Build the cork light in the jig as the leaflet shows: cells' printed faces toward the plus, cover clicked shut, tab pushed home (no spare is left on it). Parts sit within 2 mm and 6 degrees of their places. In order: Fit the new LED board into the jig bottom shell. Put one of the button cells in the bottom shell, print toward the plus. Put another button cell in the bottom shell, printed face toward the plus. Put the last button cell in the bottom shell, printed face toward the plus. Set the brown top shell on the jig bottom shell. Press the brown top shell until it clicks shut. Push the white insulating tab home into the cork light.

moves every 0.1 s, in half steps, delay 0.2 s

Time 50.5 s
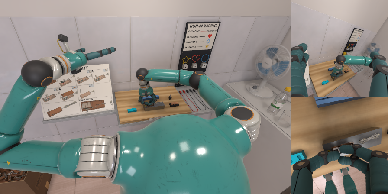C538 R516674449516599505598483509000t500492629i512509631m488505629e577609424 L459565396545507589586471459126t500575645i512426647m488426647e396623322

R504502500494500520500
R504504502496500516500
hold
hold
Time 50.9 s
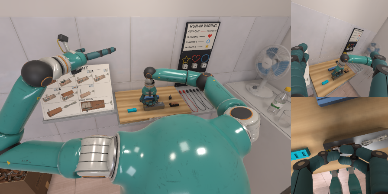C538 R516674449502600501600498509000t500492629i512509631m488505629e586611425 L459565396545507589586471459126t500575645i512426647m488426647e396623322

hold
hold
Rt500502499i500496498
Rt500501500i500499499
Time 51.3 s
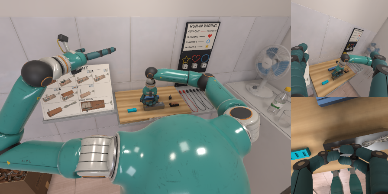C538 R516675449501600501600499509000t500492629i512509631m488505629e586612425 L459565396545507589586471459126t500575645i512426647m488426647e396623322

Rt500499500i500501500m500501500
Rt500498500i500502500m500502500
Rt500497500i500502500m500503500
Rt500498500m500502500
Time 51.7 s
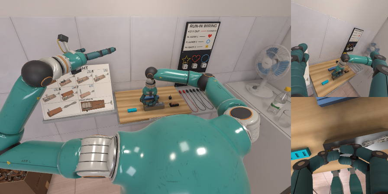C538 R516675449501600501600499509000t500491630i512509631m488505629e586612425 L459565396545507589586471459126t500575645i512426647m488426647e396623322

Rm500503501
R500494500
R500490500m500502501
R502488501i500499500
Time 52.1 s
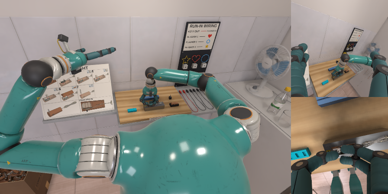C538 R516674449501600501600499509003t500489630i512511631m488508629e586612425 L459565396545507589586471459126t500575645i512426647m488426647e396623322

R504490502m500501501
R507494504
R509498505
R509504505
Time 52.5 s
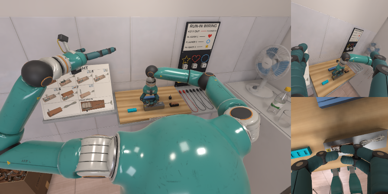C538 R517672449501600501600499509003t500489629i512510631m488509630e587610425 L459565396545507589586471459126t500575645i512426647m488426647e396623322

R505506503
R503508504
R501508503500502500500
R500510500
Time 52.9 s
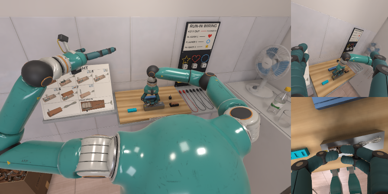C538 R518673450501600501600499509003t500489629i512510631m488510631e588611425 L459565396545507589586471459126t500575645i512426647m488426647e396623322

R500510500
R500508500
R500506500t500499500
R500500500
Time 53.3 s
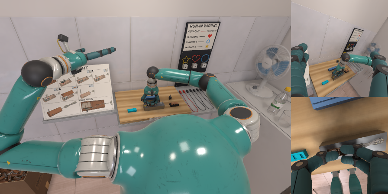C538 R518675450501600501600499509003t500490629i512510631m488510631e588612425 L459565396545507589586471459126t500575645i512426647m488426647e396623322

R500496500
R500488500t500499501
R500484500
R500484500
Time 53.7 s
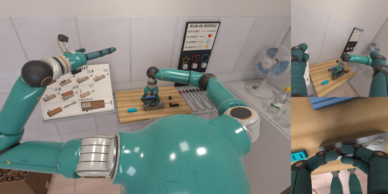C538 R518674450501600501600499509004t500489629i512510631m488510631e588611425 L459565396545507589586471459126t500575645i512426647m488426647e396623322

R500486500
hold
hold
hold
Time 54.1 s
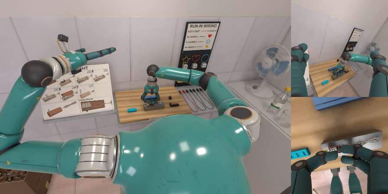C538 R518671450501600501600499509004t500488630i512510631m488510631e588610425 L459565396545507589586471459126t500575645i512426647m488426647e396623322

R512490502506486501500t500493500i500508500m500508500
R527480505514468503500
R546480510522446500500
R565488513527426496500
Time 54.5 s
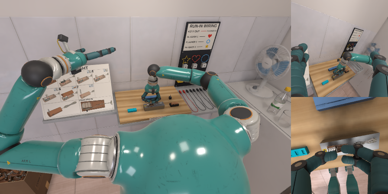C538 R521669451499600506598500520014t500484630i512515631m488515631e592608425 L459565396545507589586471459126t500575645i512426647m488426647e396623322

R577494517529412492500
R580498519526408489500
R581500522512408486500
R579500521498408483500
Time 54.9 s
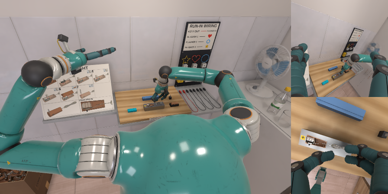C538 R536667455495597524569486571019t500481630i512518631m488517631e611605423 L459565396545507589586471459126t500575645i512426647m488426647e396623322

R574500522488412480500
R568502521484418478500
R554508517484434483500
R537514510488454489500
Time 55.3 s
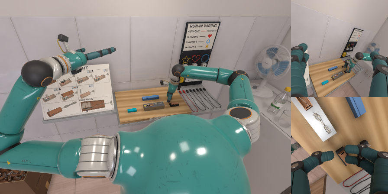C538 R552668459495599514509487599019t500481630i512518631m488517631e622602419 L459565396545507589586471459126t500575645i512426647m488426647e396623322

R525522508488468492500
R519524507489476494500
R515524506491480495500
R512522504493484496500
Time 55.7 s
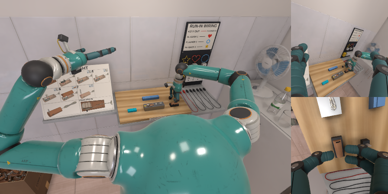C538 R559672461499600503482497598019t500481630i512518631m488517631e622604419 L459565396545507589586471459126t500575645i512426647m488426647e396623322

R506514501496490498500
hold
R502500501
hold
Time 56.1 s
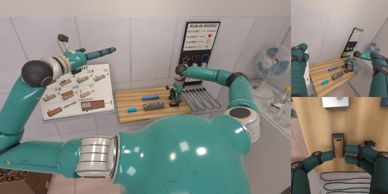C538 R561675461500600500473500596019t500481630i512518631m488517631e621605419 L459565396545507589586471459126t500575645i512426647m488426647e396623322

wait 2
R501512498
R502524496497502501500
R499530497
R500524500500500500500
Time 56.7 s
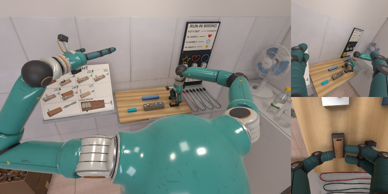C538 R561677461500600499474501597019t500481630i512518631m488517631e621606419 L459565396545507589586471459126t500575645i512426647m488426647e396623322

R500514500
hold
hold
Rt500506500i500495500m500496500
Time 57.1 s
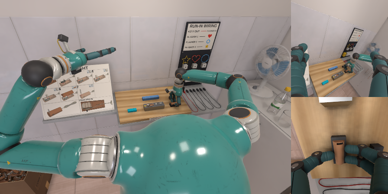C538 R561681461500600499474501597019t500481630i512518631m488517631e621608419 L459565396545507589586471459126t500575645i512426647m488426647e396623322

Rm500495500
Rt500506500i500494500m500495500
Rt500500499i500499499m500500499
Rt500501498i500498498m500499499
Rt500502497i500497497m500498498
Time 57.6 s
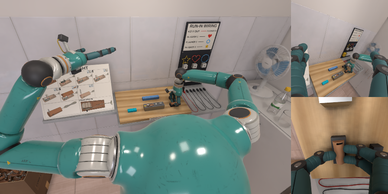C538 R561680461500600499474501597012t500485630i512515632m488515631e621608419 L459565396545507589586471459126t500575645i512426647m488426647e396623322

Rt500503498i500497498
hold
hold
R500492500
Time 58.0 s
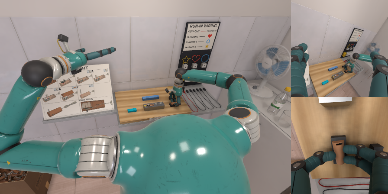C538 R561680461500600499474501597012t500485629i512514630m488515630e621608419 L459565396545507589586471459126t500575645i512426647m488426647e396623322

R498480499502500501500
R490466497506500501500
R481458493511500501500
R457456487520500506500e500472500
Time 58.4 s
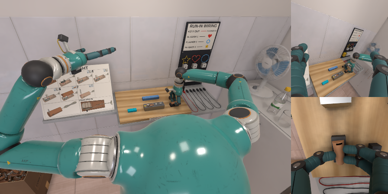C538 R560678461500600500474499597012t500485629i512514630m488515630e621606419 L459565396545507589586471459126t500575645i512426647m488426647e396623322

R432460479528500508500
R413476473528500508500
R402494472520500506500
R398500474498500499500
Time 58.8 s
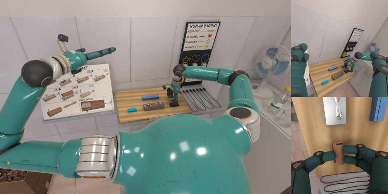C538 R549669458496599517474483595012t500485629i512514630m488515630e619602420 L459565396545507589586471459126t500575645i512426647m488426647e396623322

R404500477478500495500
R422502482471500494500
R440508485476500494500
R458514490484500496500
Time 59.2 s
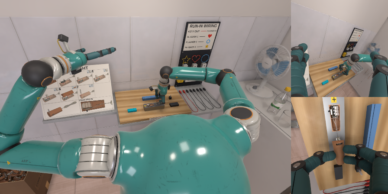C538 R528669452497599512474488596012t500485629i512514630m488515630e599604425 L459565396544507589586471459126t500575645i512426647m488426647e396623322

R472518492490500497500
R480520494
R484520496497500501500
R492512498497500501500
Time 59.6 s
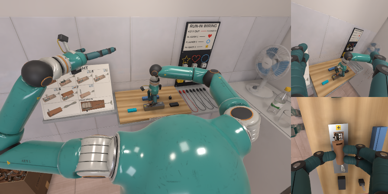C538 R520672450500600501474499597012t500485629i512514630m488515630e590607425 L459565396544507589586471459126t500575645i512426647m488426647e396623322

R497504501
hold
hold
R500502500501506498500
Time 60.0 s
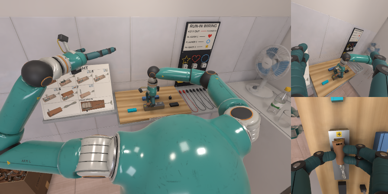C538 R519674450500600499474501597012t500485629i512514630m488515630e589608425 L459565396545507589586471459126t500575645i512426647m488426647e396623322

R499504502501510498500
R499506502
R499508502
R500508500
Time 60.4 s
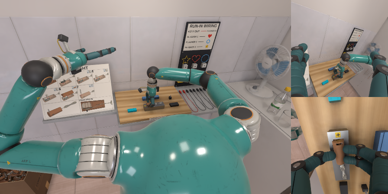C538 R518675450501600500479500598012t500485629i512514630m488515630e588608425 L459565396545507589586471459126t500575645i512426647m488426647e396623322

R500506500
hold
hold
hold
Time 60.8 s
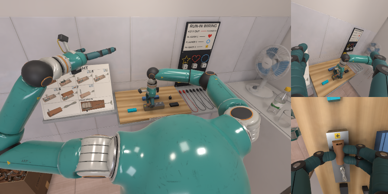C538 R518676450501600500479500598012t500485629i512514630m488515630e588609425 L459565396545507589586471459126t500575645i512426647m488426647e396623322

Rt500502499i500499500m500499500
Rt500499500i500499500m500499500
Rt500498500i500502500m500502500
hold
hold
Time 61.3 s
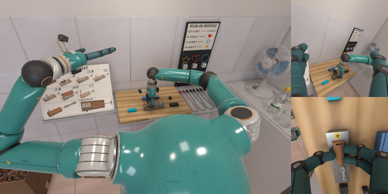C538 R518676450501600500479500598013t500484629i512514631m488515630e588609425 L459565396545507589586471459126t500575645i512426647m488426647e396623322

hold
R500496500501498498500t500499500i500501500
R500492500501494498500
R500486500500492500500
R500484500
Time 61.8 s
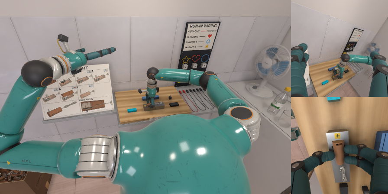C538 R518675450501600500477500597017t500483629i512516630m488516630e588608425 L459565396545507589586471459126t500575645i512426647m488426647e396623322

R498486499t500505500i500495500m500496500
R498492499
R500496500t500505500i500495500m500496500
R500498500t500503500i500495500m500496500
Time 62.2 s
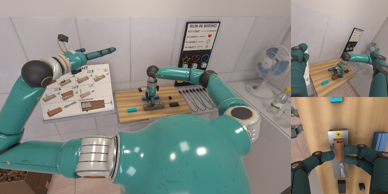C538 R518673450501600500475500597013t500484629i512515631m488515630e588607425 L459565396545507589586471459126t500575645i512426647m488426647e396623322

Rt500503500i500495500m500496500
R500502500t500503500i500495500m500496500
R500504500t500503500i500495500m500496500
R500506500t500504500i500496500m500496500
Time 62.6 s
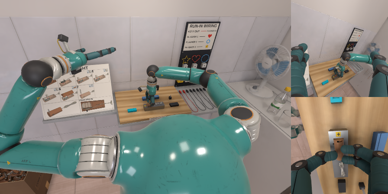C538 R518672450501600500475500597004t500489629i512509631m488510630e588607425 L459565396545507589586471459126t500575645i512426647m488426647e396623322

R500508500t500504500m500496500
R500510500t500499500i500499500m500500501
R500512500t500501499i500498499m500499500
R500516500t500503497i500496498m500497498
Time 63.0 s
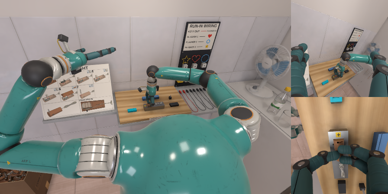C538 R518673450501600500475500597000t500492629i512505631m488506630e588608425 L459565396545507589586471459126t500575645i512426647m488426647e396623322

R501522498t500506497i500495498m500495497
R501526498
R502528496
R502532496m500498500
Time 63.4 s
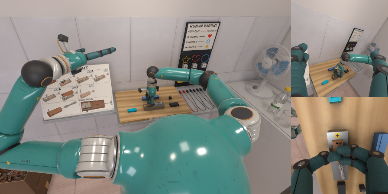C538 R518674450500600501475499597000t500495626i512502628m488503628e588608425 L459565396545507589586471459126t500575645i512426647m488426647e396623322

R503534495
R503534495
R503528495
R503516495
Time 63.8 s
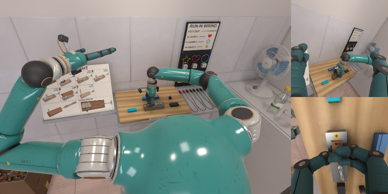C538 R518675451500600501475499597000t500496625i512502626m488503627e588609425 L459566395545507589586471459126t500575645i512426647m488426647e396623322

R499502502500500500500 L498500504
Rt500502501
hold
R500506500
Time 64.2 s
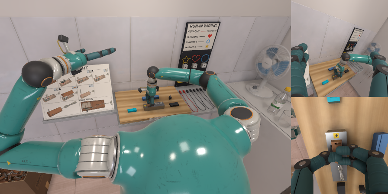C538 R518675451499600501475499597000t500495626i512502628m488503628e588609425 L459566396545507589586471459126t500575645i512426647m488426647e396623322

hold
R501502498t500501500i500499500m500499500
R501496494499498497500t500497501i500505501m500504501
R502490492t500491502i500511502m500509501
R500488496499498497500t500490503i500512502m500510502
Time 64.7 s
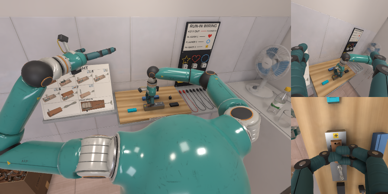C538 R518674451500600501475499597000t500495627i512502629m488503629e588608425 L459566396545507589586471459126t500575645i512426647m488426647e396623322

R500490500t500492501m500508501
R500496500t500496501
hold
hold
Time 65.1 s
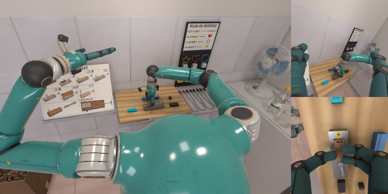C538 R518672450501600500474500597011t500485629i512514631m488513631e587607425 L459565396545507589586471459126t500575645i512426647m488426647e396623322

hold
R507490504505514503500t500501500i500499500
R517480511508532506500
R528474519514554512500
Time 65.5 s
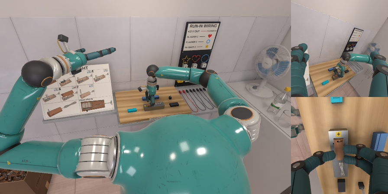C538 R519671450501600502478499597013t500484630i512515631m488514631e589606426 L459566396545507589586471459126t500575645i512426647m488426647e396623322

R538476526518574514500
R543486529518586518500
R546496533516592522500
R548502534513596523500
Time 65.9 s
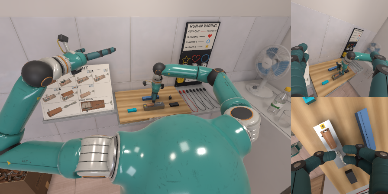C538 R526666456495599515528487595012t500485630i512514631m488514631e600604425 L459566396545507589586471459126t500575645i512426647m488426647e396623322

R547500536506598523500
R549502536499596524500
R549500536494596524500
R547502536488596519500
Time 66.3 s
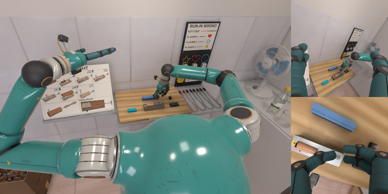C538 R536666464493597525585493552012t500485630i512514631m488514631e610606423 L459566396545507589586471459126t500575645i512426647m488426647e396623322

R546500537483596516500
R542500535477592513500
R542502533477584510500
R534508526479568505500
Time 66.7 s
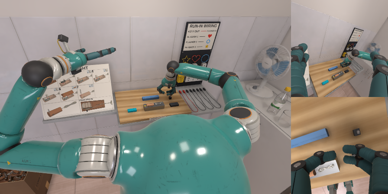C538 R546666471497598517598506483012t500485630i512514631m488514631e612607422 L459566396545507589586471459126t500575645i512426647m488426647e396623322

R525512522485554503500
R519518516488542501500
R516524513489534499500
R514524512489528499500
